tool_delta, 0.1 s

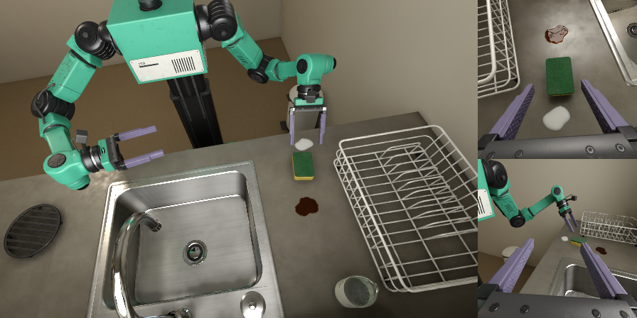R -277 511 395, 91 13 40, 40 3 -92, 80. L 161 648 467, -2 81 -58, -100 0 3, 80. Camera 1659, -8 84 53, 100 9 0

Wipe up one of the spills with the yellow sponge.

R500500500500500500500 L498501523500499500500
